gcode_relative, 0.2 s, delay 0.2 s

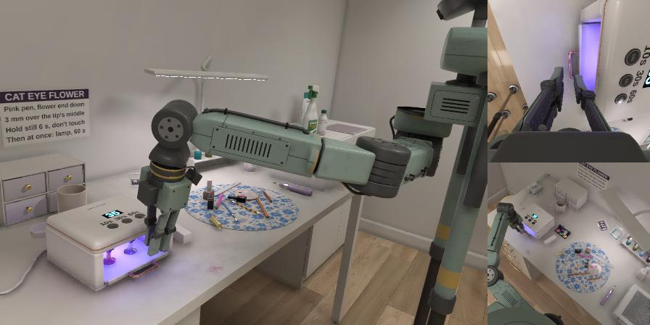R 651 509 88, 19 -5 -98, 95 -23 20, 16. Base. Camera 233 1060 458, 39 -88 -28, -90 -43 9

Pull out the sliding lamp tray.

G91 G1 X0.8 Y-0.4 Z-5.1
